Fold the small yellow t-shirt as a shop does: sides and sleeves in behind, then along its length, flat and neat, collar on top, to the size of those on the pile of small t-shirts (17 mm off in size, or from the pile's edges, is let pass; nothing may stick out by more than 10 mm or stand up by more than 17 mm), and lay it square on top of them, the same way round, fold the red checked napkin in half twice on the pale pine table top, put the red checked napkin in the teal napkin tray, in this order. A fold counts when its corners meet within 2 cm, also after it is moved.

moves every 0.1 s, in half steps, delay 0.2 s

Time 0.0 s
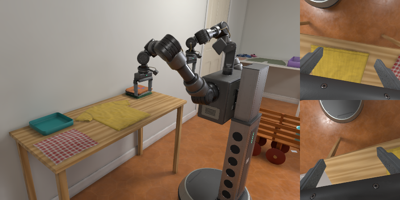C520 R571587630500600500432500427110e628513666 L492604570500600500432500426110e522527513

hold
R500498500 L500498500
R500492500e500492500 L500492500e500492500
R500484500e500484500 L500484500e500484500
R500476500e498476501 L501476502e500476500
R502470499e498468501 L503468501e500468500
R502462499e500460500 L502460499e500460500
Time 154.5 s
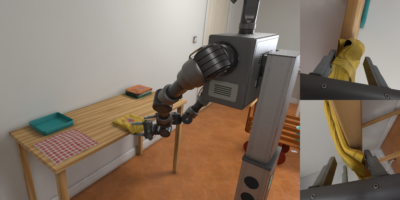C520 R495664587401513490514598489051e601605585 L477664566406517531486402511052e519592507

hold
hold
R499498498500500500491 L499498498500500500491
R501498497
R502500499 L502500499
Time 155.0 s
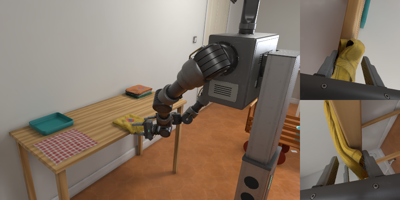C520 R495664587401513490514598489044e601605586 L477664566406517531486402511045e519592506

hold
hold
hold
hold
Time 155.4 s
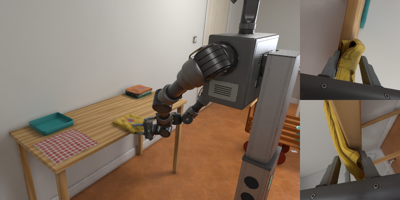C520 R495664587401513490514598489042e601605586 L477664565406517531486402511042e519592506

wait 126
R502496499500500500497 L500496500501500502497
R502494499501500502495 L502492499
R502492499 L502492499
R501492497500500500497 L502492499500500500493
R502492499 L502492499
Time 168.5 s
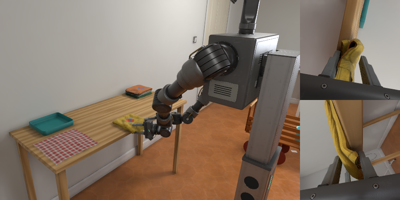C520 R495663586401512490513599489037e602605587 L477663565406516531486401511039e518591506

R502492499500500500490 L502492499500502500493
R502498499500500500493 L500496500
R500502500500500500495 L498500501500500500490
R500506500 L498504501500500500490
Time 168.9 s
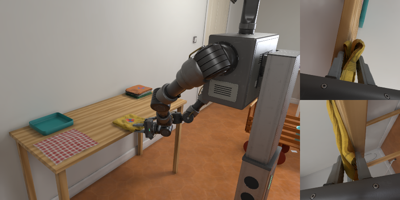C520 R496662586401512490513598489024e602604589 L478662565407516532487401511027e516590506

R499504498500500500490 L500506500500500500494
R500504500500500500490 L500506500
R500504500500500500492 L500506500500500500492
R500506500500500500495 L500504500
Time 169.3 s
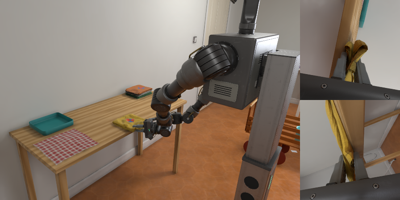C520 R495663586401513490514598489012e602604588 L478663565407516532487401511012e517591506

L502504499
hold
hold
R500502500
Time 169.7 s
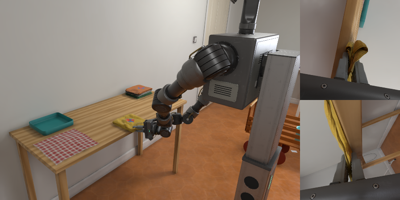C520 R495664586401512490514598489009e602605586 L478664565407516532487401511010e518591506

L500502500500500500495
R502500499 L500502500500500500495
L502500499500500500495
hold
hold
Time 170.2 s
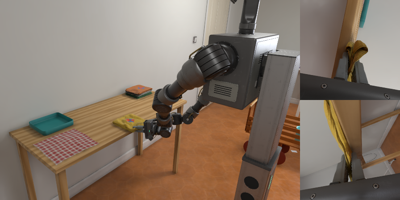C520 R496664586401513490514598489009e602605587 L478664565406516532487401510008e519592506

hold
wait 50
R500496500499500498500 L499498498499500498500
R500492500498500497500 L499494498495500496500
R498488501495500496500 L498488501494500494500
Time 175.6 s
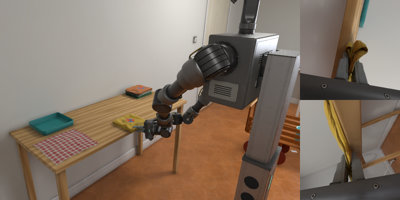C520 R496664586401513490514598489009e602605587 L478664565407516532487401511008e518591506

R498484501494500494500 L498484501493500492500
R500478500493500492500 L497480499493498492500
R500474500492500490500 L500474500492498490500
R500468500491500489500 L498468501491500489500
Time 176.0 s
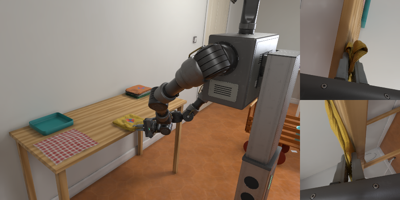C520 R495661586402517490518597485009e603601595 L478661565407522531482403515008e512588506

R499464503490500487500e501454555 L497466502490500487500
R496462505490498487500e497452552 L493462504490500487500
R494460506490498487500e498456547 L493460504489500488500
R490458508490500487500e499454544 L488456507489500488500
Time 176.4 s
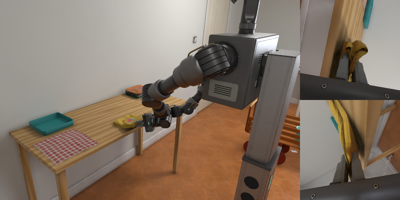C520 R495654587404524489526594479009e604592605 L477654566410532529473406521008e502583503

R489456509489500488500e495452540 L487458510490500487500
R485456510490500487500 L486458512490500487500
R483456511490498487500 L486458512491500489500
R483456514490500487500 L484456513490500490500
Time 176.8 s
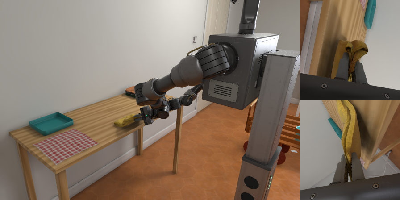C520 R493645588406532487534590472009e603583614 L475645568413542526465411528008e495580498

R484456513489500488500 L483456514490500490500
R483456514491500489500 L480458513491500489500
R482458517492500490500 L480460513491500489500
R477458517492500490500 L479460516492500490500e499490507
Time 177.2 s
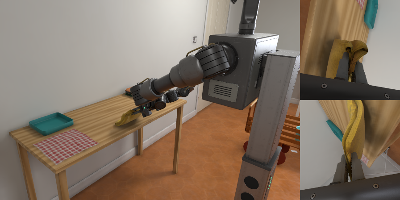C520 R489636591409538484541585466009e602573619 L471636571417551523458416534008e492579496

R476458518491500489500 L477458520492500490500
R475456521491498489500 L475458521492500490500
R477456520492498490500 L477458520492500490500
R479454516492500490500 L479456516492500490500
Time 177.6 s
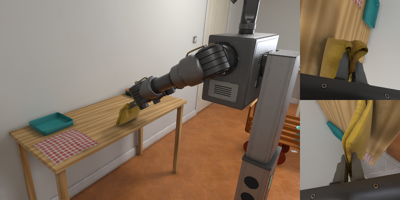C520 R485627595412544482547579462009e599565621 L466628574421558520452421539008e492577498

R482454512492500490500e482454508 L483452514492498490500
R486452512493500492500 L487452510493498492500
R491452509496500493500 L490452508495500496500
R494456506497500495500 L492456507496500497500
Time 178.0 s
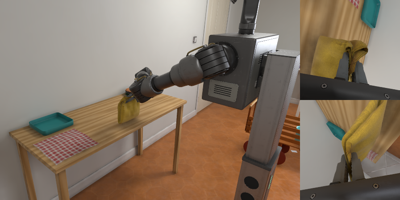C520 R481618598415548479552574458009e595556623 L463619577425564517447427542008e494575501

R493458504498500497500 L494458506496500497500e510506506
R495464503 L495464503e511510503
R497468502498500497500 L497470502499500498500e508510502
R498476501 L498474501e508506502
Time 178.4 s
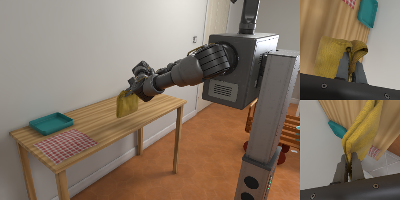C520 R479609599416550479554572457009e595550625 L461610578426566515445429544008e496575503

R498480501 L500482500499500498500e506504503
R500490500 L500490500e503502501
hold
hold
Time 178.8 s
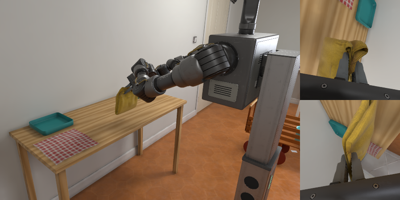C520 R479605599417551478555571456009e595547625 L461606579427567515445430544008e497576503

hold
hold
hold
hold
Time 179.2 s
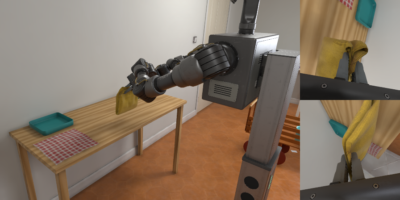C520 R479606600417551478555571456009e595547625 L461606579427567515445429544008e497576503

hold
hold
hold
hold
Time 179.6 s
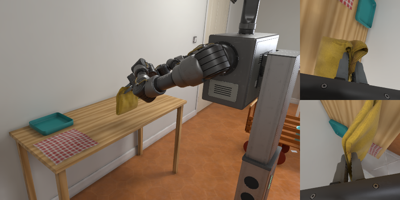C520 R479606599417551478555571456009e595547625 L461606579427567515445429544008e497576503

hold
hold
hold
hold
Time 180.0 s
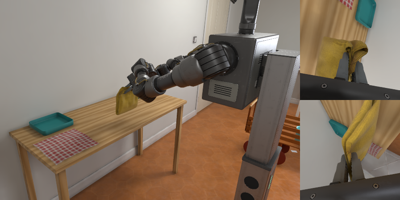C520 R479606599417551478555571456009e595547625 L461606579427567515445429544008e497576503

hold
hold
hold
hold
